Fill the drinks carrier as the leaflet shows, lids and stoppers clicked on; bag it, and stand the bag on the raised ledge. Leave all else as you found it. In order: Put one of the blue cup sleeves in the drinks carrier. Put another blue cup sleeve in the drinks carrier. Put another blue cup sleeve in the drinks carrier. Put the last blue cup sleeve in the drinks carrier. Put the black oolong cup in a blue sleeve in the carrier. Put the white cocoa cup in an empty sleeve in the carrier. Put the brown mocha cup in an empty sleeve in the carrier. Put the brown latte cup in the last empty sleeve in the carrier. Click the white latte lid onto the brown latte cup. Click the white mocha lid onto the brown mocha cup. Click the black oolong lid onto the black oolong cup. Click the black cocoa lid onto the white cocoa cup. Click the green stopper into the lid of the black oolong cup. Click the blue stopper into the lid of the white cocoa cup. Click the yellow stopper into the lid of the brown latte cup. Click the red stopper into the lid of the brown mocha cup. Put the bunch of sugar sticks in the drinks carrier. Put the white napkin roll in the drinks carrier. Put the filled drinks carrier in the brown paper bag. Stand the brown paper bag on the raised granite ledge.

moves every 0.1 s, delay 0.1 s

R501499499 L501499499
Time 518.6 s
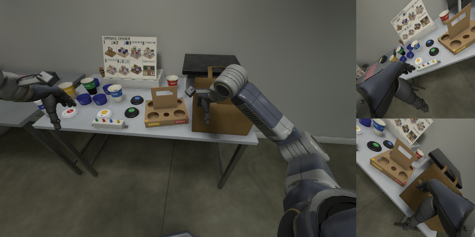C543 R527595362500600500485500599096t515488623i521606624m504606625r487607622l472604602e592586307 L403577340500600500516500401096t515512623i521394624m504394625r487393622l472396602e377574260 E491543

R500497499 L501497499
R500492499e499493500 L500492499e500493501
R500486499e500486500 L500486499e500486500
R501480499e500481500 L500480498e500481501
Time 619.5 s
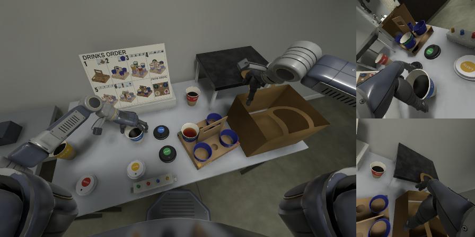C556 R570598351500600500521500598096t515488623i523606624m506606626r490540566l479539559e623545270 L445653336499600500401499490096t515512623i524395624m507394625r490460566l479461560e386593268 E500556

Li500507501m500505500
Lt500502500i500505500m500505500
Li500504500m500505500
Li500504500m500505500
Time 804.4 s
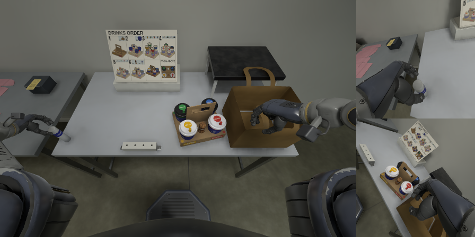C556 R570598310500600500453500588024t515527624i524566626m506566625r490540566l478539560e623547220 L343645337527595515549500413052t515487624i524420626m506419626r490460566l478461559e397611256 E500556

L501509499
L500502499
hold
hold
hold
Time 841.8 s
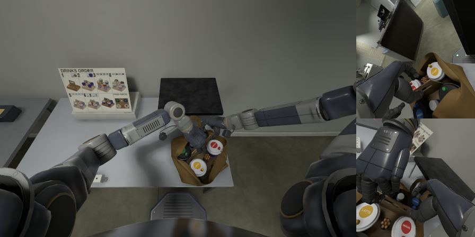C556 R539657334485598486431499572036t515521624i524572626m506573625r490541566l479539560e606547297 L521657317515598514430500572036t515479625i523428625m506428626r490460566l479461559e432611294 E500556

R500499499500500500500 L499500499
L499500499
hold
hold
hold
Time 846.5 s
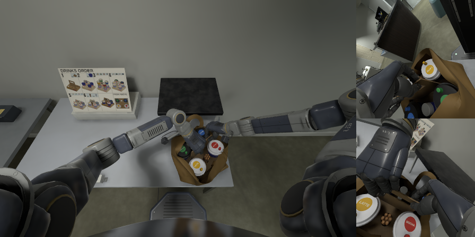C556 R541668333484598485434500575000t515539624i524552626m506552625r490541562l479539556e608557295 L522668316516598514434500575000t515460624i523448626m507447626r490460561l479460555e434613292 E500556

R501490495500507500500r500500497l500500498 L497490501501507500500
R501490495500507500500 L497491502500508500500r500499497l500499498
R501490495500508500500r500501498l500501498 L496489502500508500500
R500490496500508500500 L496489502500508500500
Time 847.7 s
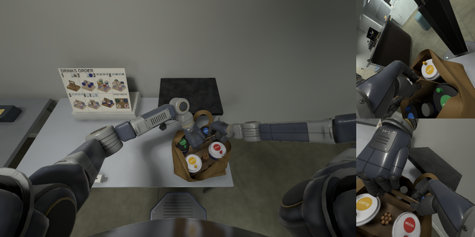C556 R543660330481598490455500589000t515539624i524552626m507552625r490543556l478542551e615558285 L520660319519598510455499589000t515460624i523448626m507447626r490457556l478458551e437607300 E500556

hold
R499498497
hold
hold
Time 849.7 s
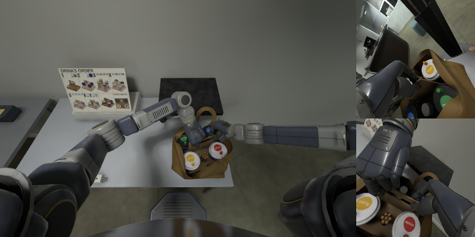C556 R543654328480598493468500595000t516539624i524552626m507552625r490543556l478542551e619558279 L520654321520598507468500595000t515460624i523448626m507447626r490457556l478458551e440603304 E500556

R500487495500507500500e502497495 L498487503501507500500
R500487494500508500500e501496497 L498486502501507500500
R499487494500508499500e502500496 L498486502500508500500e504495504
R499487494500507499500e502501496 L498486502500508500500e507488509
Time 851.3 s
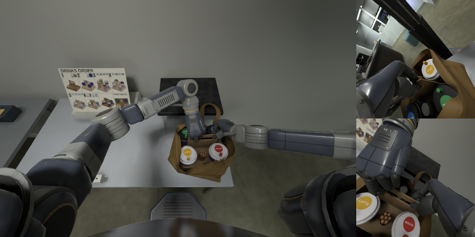C556 R544646326479598498490500599000t516539624i524552626m507552625r490543556l478542551e622559272 L519645323521598502489500599000t515460624i523448626m507447626r490457556l478458551e445595310 E500556

Lt507464480i495520490
hold
hold
Li494519490
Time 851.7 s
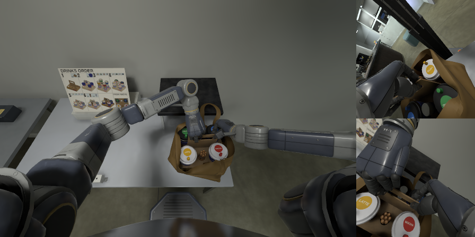C556 R544646326479598498490500599000t516539624i524552626m507552625r490543556l478542551e622559272 L519645324521598502489500599000t515460624i524448626m507447626r490457556l478458551e445595310 E500556

R496501499500499500500 L495502499
R490508500500498500500 L490509499500499500500
R486513501500497500500 L485513500500498500500
R485514502500497499500 L484514500501497499500
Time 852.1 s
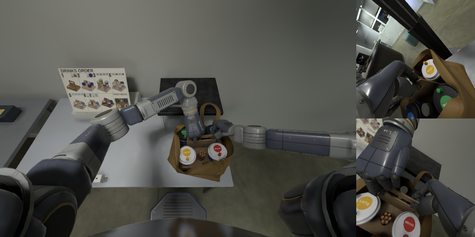C556 R542648326479598498489500599000t516539624i524552626m507552625r490543556l478542551e621562274 L517648324520598502489500599000t515460624i525448626m507447626r490457556l478458551e444596309 E500556

R488515501 L487515500
R494517499500499500500t503538477i493478489 L493517498
R499518498e497516499 L498518498
R501519498e497516498 L500519498
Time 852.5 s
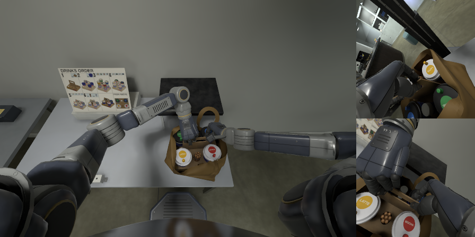C556 R538656327480598497486501599000t516540624i525552626m507552625r490543556l478542551e619571277 L513655324521598503486500599000t515460624i524448625m507447626r490457556l478458551e441600306 E500556

R501519498e495516499 L500519499
R499519498e495515499 L499519499
R498515498e496512499 L498515498
R498509498e497508500 L498509499
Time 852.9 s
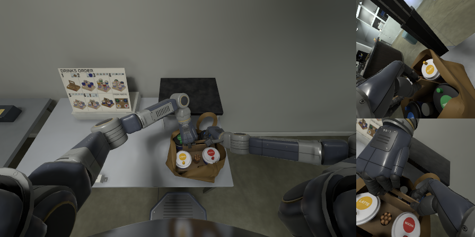C556 R538665327480598497486500599000t516540624i525552626m507552625r490543556l478542551e616579276 L513665324521598503486500599000t515460624i525448626m507447626r490457556l478458551e443602305 E500556

R499505498e497505501 L498505499
R500505498e498503501 L499504499
R500503498e498501502 L499502499
Re499500502 L499500499
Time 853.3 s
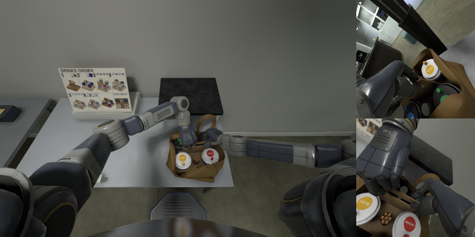C556 R538669327479598497486500599000t516540624i525552626m507552625r490543556l478542551e616582275 L513669324521598503486500599000t515460624i525448626m507447626r490457556l478458551e444603304 E500556

hold
Rt503538478m498486492
R499499498
hold
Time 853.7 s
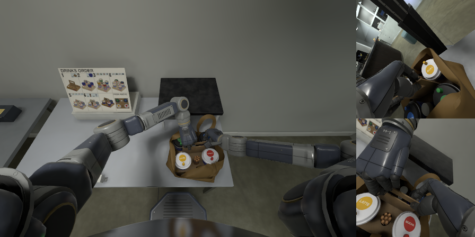C556 R538670327479598497486500599000t516540624i525552626m506552625r490543556l478542551e616582274 L513670324521598503486500599000t515460624i525448626m507447626r490457556l478458551e444603304 E500556

R500498499
hold
R499498499
hold
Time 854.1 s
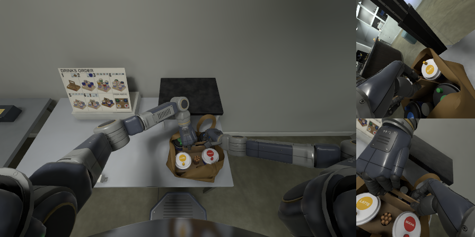C556 R538670327479598497486500599000t515540624i525552626m504552625r490543556l478542551e616582275 L513670324521598503486500599000t515460624i525448626m507447626r490457556l478458551e444603304 E500556

R499499498t501524489i495486494m501491495
Rt500504498i499498499m500498499
R500499498500500500500t500499500i500501500m499501500
Rt500498500i501502500m499502500
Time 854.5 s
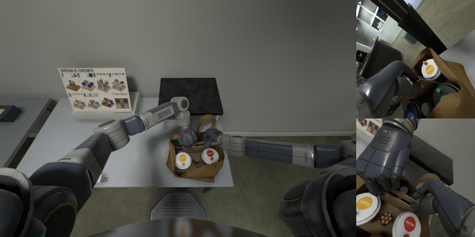C556 R538670327479598497486500599000t515539624i524553626m505553625r490543556l478542551e616583275 L513670324521598503486500599000t515460624i525448626m507447626r490457556l478458551e444603304 E500556

Rt500497500i500503500m499503500
R499499499t500495500i500507499m500506500r500499501l500499501
Rt500487500i500516499m501514500r500499504l501498503
Rt500484500i500518499m501517500l500498505
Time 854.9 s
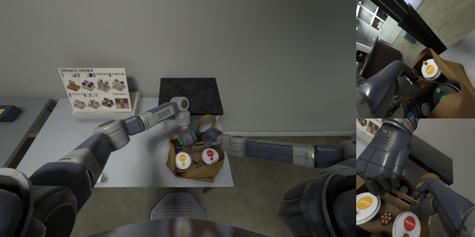C556 R538670327479598497486500599007t515535624i525557626m504557625r490542556l478541551e616582274 L513670325521598503486500599000t515460624i524448625m507447626r490457556l478458551e444603304 E500556

Ri499512500m502513500r500499507l500499503
Rr500499505l500500502
Ri499501500r500499504l501500502
Rr500500502 L499498498
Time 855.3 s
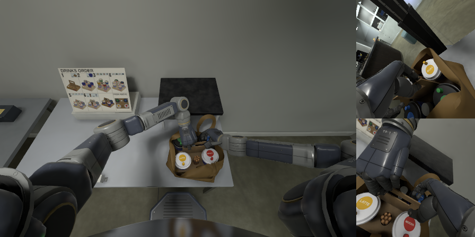C556 R538670328479598497486500599039t515520624i524574626m506574625r490541564l478539556e616582275 L513670325521598503486500599000t515460624i524448625m507447626r490457556l478458551e444603304 E500556

Rl500500502
Rr500500501l500500502
hold
Rl500500501
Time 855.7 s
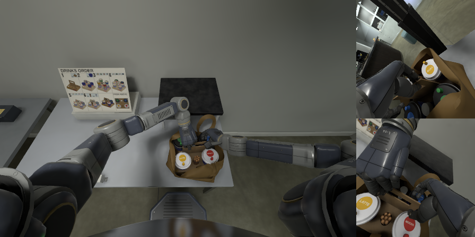C556 R538670327479598497486500599041t515519624i524575626m506574625r490540566l478539558e616582274 L513670324521598503486500599000t515460624i524448625m507447626r490457556l478458551e444603304 E500556

hold
hold
R499495498
R499482498
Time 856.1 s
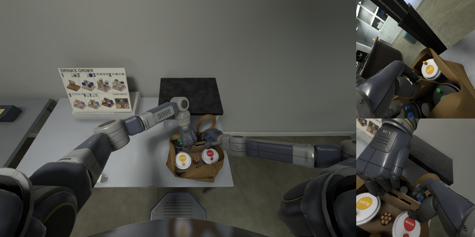C556 R538670327479598497486500599041t515519624i524575626m506574625r490540566l478539559e616582274 L513670324521598503486500599000t515460624i524448625m507447626r490457556l478458551e444603304 E500556

R500471499501499500500
R504468502501497499500
R512473506501494498500
R524484515501489498500e502449513
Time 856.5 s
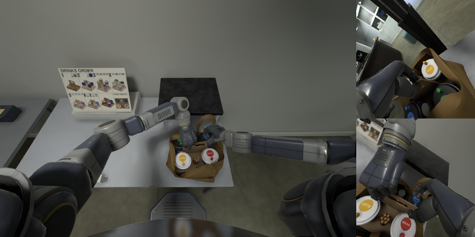C556 R539659328480598497484500599041t515519624i524575626m506574625r490540566l478539559e618573276 L513670324521598503486500599000t515460624i524448625m507447626r490457556l478458551e444603304 E500556

R534493521502485497500e496447516
R538496524502483497500
R539497524502482497500
R538497524503482497500
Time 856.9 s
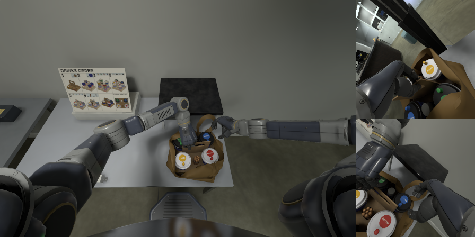C556 R553655337485599496464498593041t515519624i524575626m506574625r490540566l478539559e617552281 L513670324521598503486500599000t515460624i524448625m507447626r490457556l478458551e444603304 E500556

R537498523503483496500
R537499524503483496500
R534500526502483497500e491506514
R529504528502483497500e495521512
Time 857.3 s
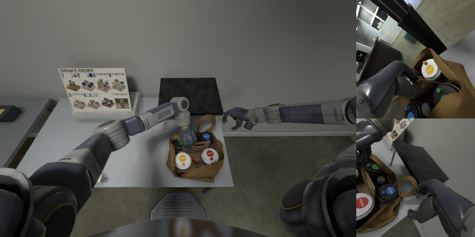C556 R571654348492600497440497580041t515519624i524575626m506574625r490540566l478539559e612542288 L513670324521598503486500599000t515460624i524448625m507447626r490457556l478458551e444603304 E500556

R523509529502484497500e495532513
R517513531502486497500e491537515
R512514531502487497500e486542517 Le501499501
R510514530502488497500e481545517 L498498499500500500500
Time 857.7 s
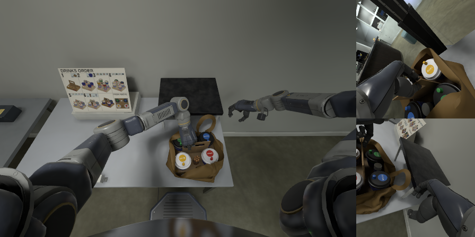C556 R582658362496600498422498562041t515519624i524575626m506574625r490540566l478539559e609554293 L513670324521598503486500599000t515460624i524448625m507447626r490457556l478458551e444603304 E500556

R509512526502490497500e477542517 Lt507464479i494518491
R505507514502494498500 L499498498
hold
hold
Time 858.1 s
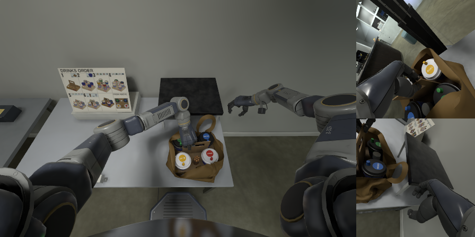C556 R586664372500600500413500550041t515519624i524575626m506574625r490540566l478539559e602569299 L513670324521598503486500599000t516460624i525448625m507447626r490457556l478458551e444603304 E500556

hold
hold
hold
hold
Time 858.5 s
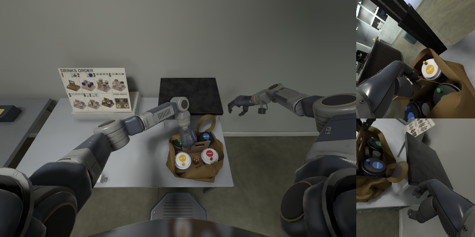C556 R586664373500600500413500550041t515519624i524575626m506574625r490540566l478539559e602569299 L513670324521598503486500599000t516461624i526448625m507447625r490457556l478458551e444603304 E500556

R498498499
hold
R499498498
hold
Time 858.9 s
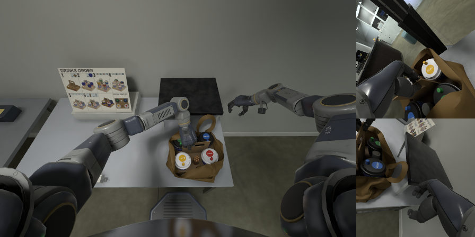C556 R586664373500600500413500550041t515519624i524575626m506574625r490540566l478539559e602569299 L513670324521598503486500599000t516460624i526448625m507447625r490457556l478458551e444603304 E500556

Ri500499500m500499500
R499499496498504502500t500501500
R501500494495510506500t500511499i499494499m500495499r500500499l501500499e502511495
R502501492493514508500t500504500i500496500m500497500r499500500l501500501e505516491
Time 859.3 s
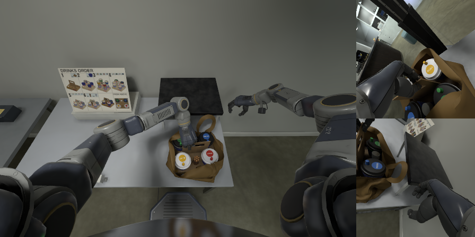C556 R587664372499600499415499552040t515519624i524574625m506574625r490540566l478539559e602569299 L513670324521598503486500599000t516460624i526448625m507447625r490457556l478458551e444603304 E500556

R503501491493515509500t500509499i500495499m500495499r500500499l501500500e505514491
R503501491493514509500t501518495i499490498m500490497r500500497l500500498e502509494
R503501492493514508500t500498500i500501500m500501500r500500501l500500501e502508495
R502501491493514508500t499491502r500500501l500500501
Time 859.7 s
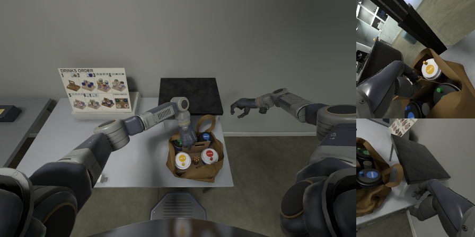C556 R588665369484598490428495570019t516532623i523566624m506566624r490540565l479539558e605574295 L513670324521598503486500599000t516461624i526448625m507447625r490457556l478458551e444603304 E500556

R502501491493515508500
R503501491493515508500m500502501
R503501491493514509500
R502502491493514509500
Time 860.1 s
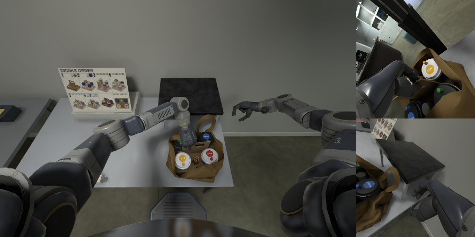C556 R589666366469594485447496585032t515524624i523570625m506570625r490540566l479539559e608576290 L513670324521598503486500599000t516460624i526448625m507447626r490457556l478458551e444603304 E500556

R502502491492515508500
R502502491492514508500
R503502490493514508500
R502502490493515508500
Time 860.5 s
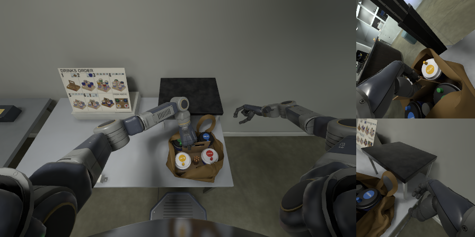C556 R590667362453586483467501594032t515523624i524570625m506571625r490540566l479539559e610578286 L513670324521598503486500599000t516460624i526448625m507447626r490457556l478458551e444603304 E500556

R501502491493515509500
R501502491493514509500e504509488
R500503492493514508500e504509487
R499504492493514508500e503506489
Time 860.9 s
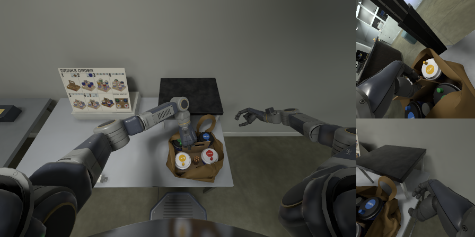C556 R590668359438577486488508599032t515523624i524570625m506571625r490540566l479539559e613580281 L513670324521598503486500599000t516460624i526448625m507447626r490457556l478458551e444603304 E500556

R497504492493514508500
R495505493493514508500
R493507494493515508500
R488509496493515509500
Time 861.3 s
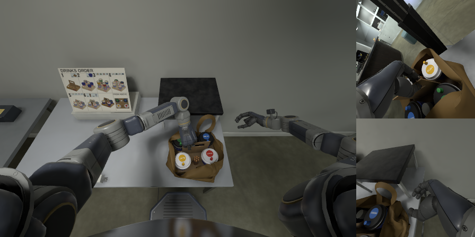C556 R589670357426567493508519598032t515523624i524570625m506571625r490540566l479539559e615582275 L513670324521598503486500599000t516460624i526448625m507447626r490457556l478458551e444603304 E500556

R483511498493514509500
R479512500493514508500
R478513501493514508500
R476514501493515508500
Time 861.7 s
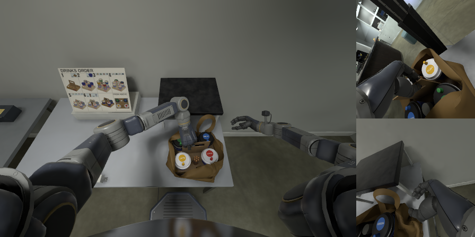C556 R582675357417556504527532591032t515523624i524570625m506571625r490540566l479539559e615586273 L513670324521598503486500599000t516460624i526448625m507447626r490457556l478458551e444603304 E500556

R476515501493515508500
R476514502493513508500
R476513502494511507500 Lt508463479i493519490
R478511502497508504500
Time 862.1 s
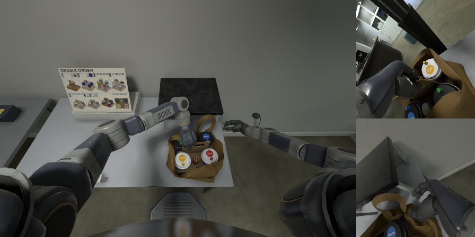C556 R572681359413546517540546579032t515523624i524570625m506571625r490540566l479539559e612592273 L513670324521598503486500599000t516461624i526448625m507447626r490457556l478458551e444603304 E500556

R480509503
R481508503
R482508503
R482508503499500500500
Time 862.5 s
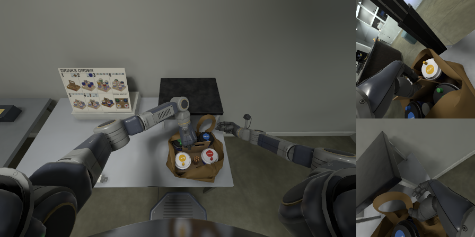C556 R564686361413543522544550575032t515523624i524570625m506571625r490540566l479539559e608597275 L513670324521598503486500599000t516460624i524448625m507447626r490457556l478458551e444603304 E500556

R482507503
R486504502 L499498499
R494501500
hold
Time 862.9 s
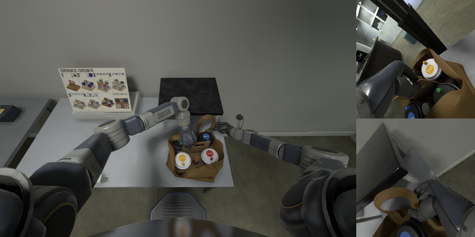C556 R556689362412543522543551574032t515523624i524570625m506571625r490540566l479539559e604600278 L513670324521598503486500599000t516460624i524448625m507447626r490457556l478458551e444603304 E500556

hold
hold
hold
Rt500506500i500496500m500495500
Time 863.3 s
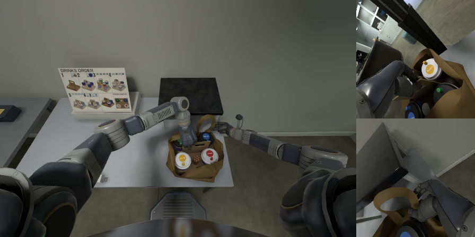C556 R556690362413543522544551574032t515523624i524570625m506571625r490540566l479539559e603600278 L513670324521598503486500599000t516460624i524448625m507447626r490457556l478458551e444603304 E500556

hold
Rt500506500i500496500m500495500
Rt500505500i500496500m500495500
Rt500504500i500496500m500495500
